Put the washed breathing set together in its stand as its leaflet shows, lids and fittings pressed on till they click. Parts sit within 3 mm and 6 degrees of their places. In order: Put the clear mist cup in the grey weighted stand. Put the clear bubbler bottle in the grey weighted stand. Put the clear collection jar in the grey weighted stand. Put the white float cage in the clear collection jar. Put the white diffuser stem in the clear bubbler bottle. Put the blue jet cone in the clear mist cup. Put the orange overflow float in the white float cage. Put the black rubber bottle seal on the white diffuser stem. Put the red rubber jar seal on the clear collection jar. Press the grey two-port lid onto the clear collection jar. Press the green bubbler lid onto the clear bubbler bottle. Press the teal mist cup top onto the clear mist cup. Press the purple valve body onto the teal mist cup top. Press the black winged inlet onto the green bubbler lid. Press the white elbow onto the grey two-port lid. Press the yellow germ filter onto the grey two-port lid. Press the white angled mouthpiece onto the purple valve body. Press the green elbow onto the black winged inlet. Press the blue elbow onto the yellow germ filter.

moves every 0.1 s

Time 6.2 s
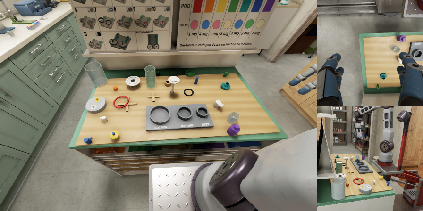C552 R622560312500600500400500495126t518426647i518574647m482574647r482426647e554466254 E497552

hold
E500490
E500465
E499432
E499404
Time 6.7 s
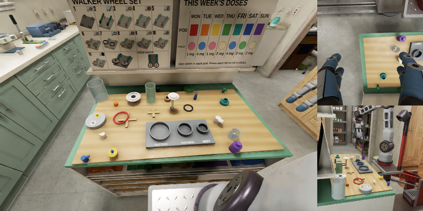C545 R622562311500600500400500495126t518426647i518574647m482574647r482426647e554469253 E497545

E499391
E499398
E499425
hold
hold
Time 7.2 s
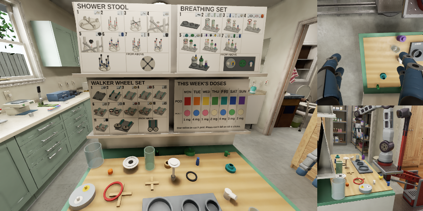C518 R622575310500600500400500495126t518426647i518574647m482574647r482426647e554482251 E497518

hold
hold
hold
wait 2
E501508
E503532
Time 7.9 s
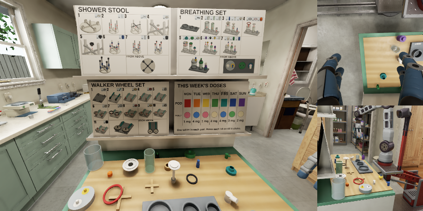C518 R622575309500600500400500495126t518426647i518574647m482574647r482426647e554481251 E497518

E506564
E509590
E510599
E509586
E506557
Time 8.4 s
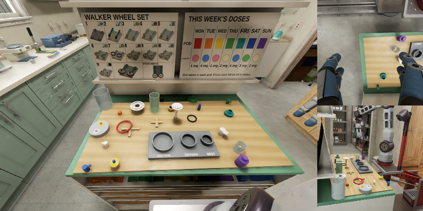C541 R625564306500600500400500499126t518426647i518574647m482574647r482426647e555471250 E499541

hold
hold
hold
hold
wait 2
R492499501t500502500i500499500m500499500r500501500
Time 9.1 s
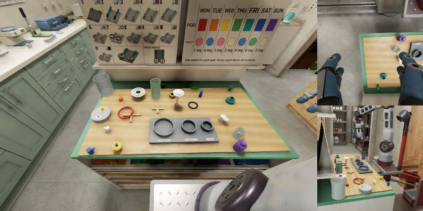C547 R626562305500600500400500500126t518426647i518574647m482574647r482426647e555469250 E500547

R482501503t500505500i500495500m500495500r500505500
R470511505t500508500i500492500m500492500r500508500
R462523507t500510500i500490500m500490500r500510500
R456532508t500510500i500490500m500490500r500510500
R454538508t500508500i500490500m500490500r500511500
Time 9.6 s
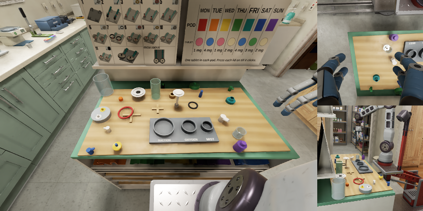C547 R609570308501600500400501500108t518438647i518562647m482562647r482438647e549468247 E500547

R456543507t500506500i500489500m500489500r500511500
R460546506t500505500i500489500m500489500r500511500
R467546505t500505500i500489500m500489500r500511500
R474544504500500501500t500507500i500489500m500489500r500511500
R485535502t500508500i500489500m500489500r500511500
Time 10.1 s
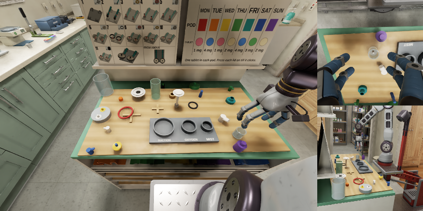C547 R590594312500600500400500500082t518448647i518546647m482546647r482455647e552469253 E500547

R493524501t500508500i500489500m500489500r500511500
R498511500t500508500i500489500m500489500r500511500
R499504500t500508500i500495500m500495500r500505500
Rt500509500i500495500m500495500r500505500
R500500500t500509500i500496500m500496500r500504500
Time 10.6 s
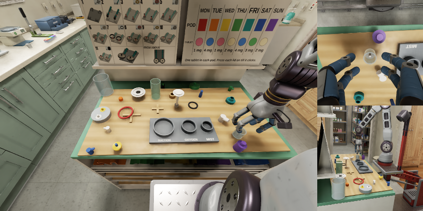C547 R588601312500600500400500500057t518461647i518534647m482534647r482467647e554469257 E500547

Rt500501499i500497499m500497499r500503499
Rt500508498i500486497m500486497r500514497
Rt500502500i500499500m500499500r500501500
R500504500t500504500
R500509501t500501501r500494501
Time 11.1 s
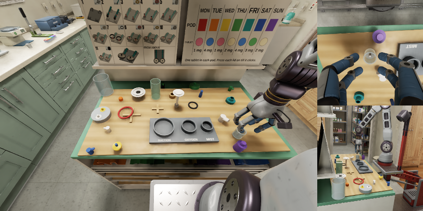C547 R588602312500600500400500500043t518468646i518527646m482527646r482473646e555469257 E500547

R500515501
R500518501i500501500m500501500
R500517501
R500513500
R500510500
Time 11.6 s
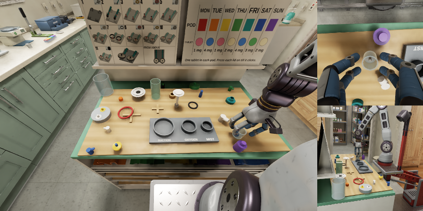C547 R588610312500600500400500500044t518470647i518530647m482530647r482470647e559471265 E500547

R500507500
R500504500
hold
hold
hold
Rt500504500i500496500m500496500r500504500
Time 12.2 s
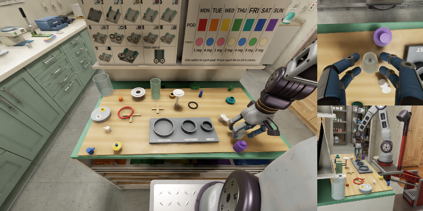C547 R588612312500600500400500500044t518470647i518530647m482530647r482470647e560471266 E500547

Rt500507500i500493500m500493500r500507500
Rt500510500i500490500m500490500r500510500
Rt500502500i500498500m500498500r500504500
Rt500505498i500492498m500492498r500508498
Rt500502500i500498500m500498500r500501500
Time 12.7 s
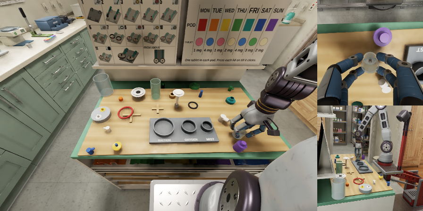C547 R588612312500600500400500500028t518478646i518522647m482522647r482479646e560471266 E500547

Rt500504500i500495500m500495500r500504500
Rt500503501i500501501m500501501r500499501
Rt500504499i500493498m500493498r500507498
Rt500509496i500484494m500484494r500516494
Rt500511495i500480492m500480492r500519492
Rt500511495
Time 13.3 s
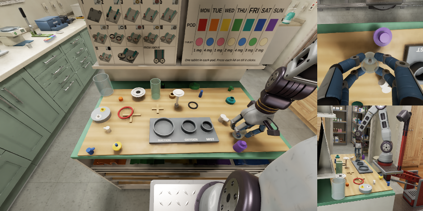C547 R588612312500600500400500500018t519483646i518516646m482517646r482482646e560471266 E500547

Rr500518493
hold
Rm500482493r500519493
R500495500t499511495i500482492m500481492r500519492
R499487500r500520492
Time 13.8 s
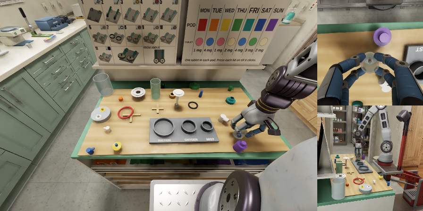C547 R588611312500600500400500500017t519483645i518516646m482517646r482482645e560471266 E500547

R492478502m500480491
R479470505i500482492
R464470509
R452477512
R447488513
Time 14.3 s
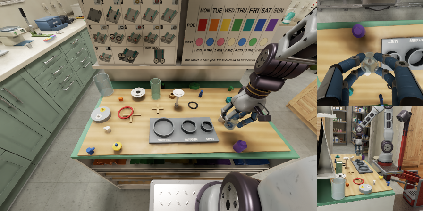C547 R574598316500600500400500500017t519483645i518516645m482517645r482482645e550468253 E500547

R447497513
R457505510
R471510507
R485510504
R494505502
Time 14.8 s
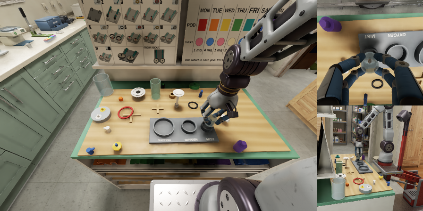C547 R554599320500600500400500500017t519483645i518516645m482517645r482482645e547469255 E500547

hold
hold
hold
R500502500
R500504500
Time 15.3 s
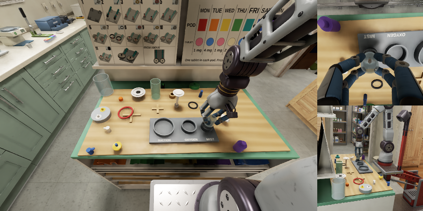C547 R554600320500600500400500500017t519483645i518516645m482517645r482482645e548469256 E500547

R499505501
R499505501
R499506501501500499500
R500506500
R500506500
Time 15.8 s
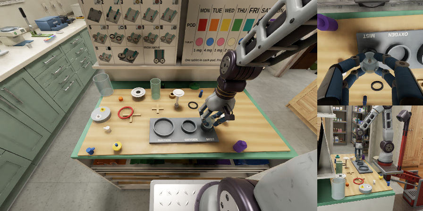C547 R554603321500600501400500500017t519483645i518516645m482517645r482482646e548469258 E500547

R500505500i501482493m501481492
R500505500i501482493m501481492
R500506500i501482493m501481492
R500506500i501482492m501481491r501521491
R500505500
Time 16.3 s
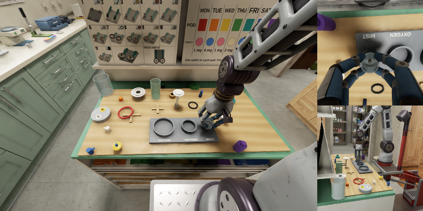C547 R554606321500600501400500500017t519483645i518516645m482517645r482482645e548470262 E500547

R500505500
R500506500
R500505499i501483493m501481492r501521491
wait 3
R500501500t499506498i501491497m501490497r501511496
Rt500501500i500499500m500499500r500501500
Rt500499500i500501500m500501500r500499500
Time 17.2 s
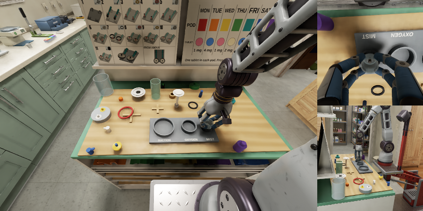C547 R554608321500600501400500500019t519482646i518517646m482518646r482481646e548470264 E500547

hold
Rt500499500
Ri500501500m500501500r500499500
Rt500495500i500505500m500505500r500495500
R500500500t499489500i500512500m500512500r500490500
R500495500t499485501i500518501m500515501r500485501
R500490500t500487501i500515501m500514501r500487501
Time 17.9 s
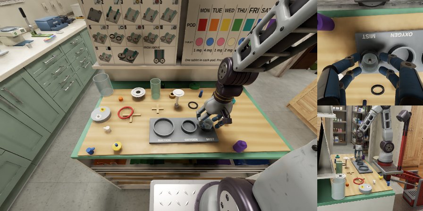C547 R554607321500600501400500500047t518468646i518531646m482531646r482469646e548470263 E500547

R500484500t500489501i500512501m500512501r500488501
R500481500t500492500i500508500m500509500r500492500
R500482500
R500487500i500503500
R500493500
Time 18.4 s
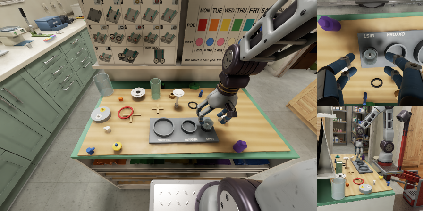C547 R554599321500600501400500500067t518458646i518541646m482541647r482459647e547469254 E500547

hold
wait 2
R500499500
R500495499e500495500
R500488499e500488500
R500482499e501482500
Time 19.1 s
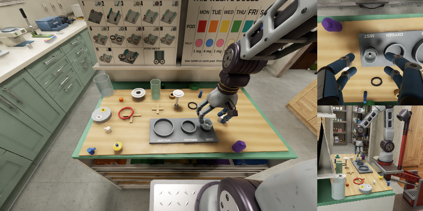C547 R554598321500600501400500500067t518458646i518541647m482542647r482459647e547468254 E500547

R500478499e501480498
R500473499e500479494
R500474499e500479494
R500477499e501480497
R500480499e501480499
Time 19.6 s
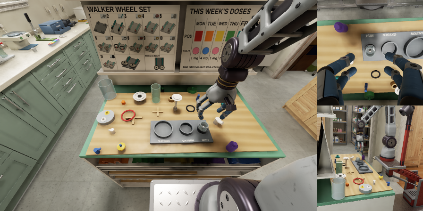C547 R554597325500600501400500500067t518458646i518541647m482542647r482459647e547468256 E500547

R500479499e501480499
R500479500e501480499
R500479500e501480499
R500480500e501481499
R500480500e501481499
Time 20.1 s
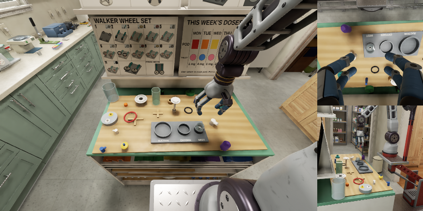C547 R553597332500600501400500500067t518458646i518541647m482542647r482459647e548470262 E500547

R500480500e501481499
R500478500e501481498
R500478500e501481498
R500479502e501482499
R500483502e501484502
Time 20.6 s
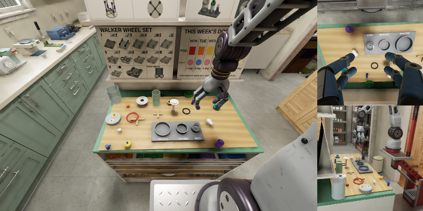C547 R553597340500600501400500500067t518458646i518541647m482542647r482459647e548471270 E500547

R500489503e501488504
R500495503
R500499502
hold
hold
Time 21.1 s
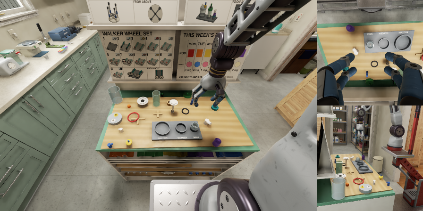C547 R553599345500600501400500500067t518458646i518541647m482542647r482459647e548473274 E500547

hold
R495501505
R488502511500501500500
R479504519501502500500
R472506525503504500500
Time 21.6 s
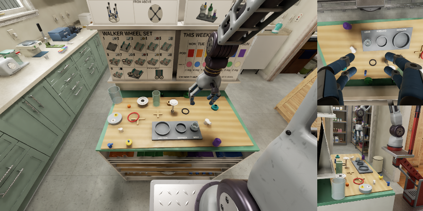C547 R550599348500600501400500501068t518458646i518541647m482542647r482459647e547474278 E500547

R465509532505508500500
R462511536507510500500
R460513537508511499500
R460514536508512499500
R459515536508512499500
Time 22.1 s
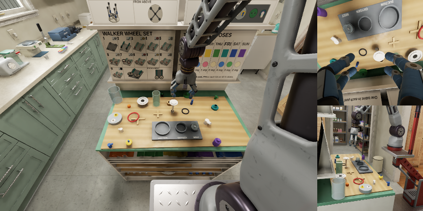C547 R528606368504599512402501520068t518458646i518541647m482542647r482459647e538480292 E500547

R460516536508511499500
R460518536508511499500
R461520536508511498500
R461522535508511497500
R462523534508511497500
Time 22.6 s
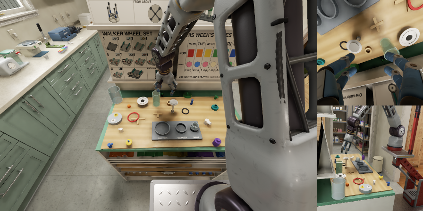C547 R509615386510597523407501538068t518458646i518541647m482542647r482459647e523492307 E500547

R467523530506509498500
R473523526505507499500
R482519518503504499500
R489515510
R496508504501500500500
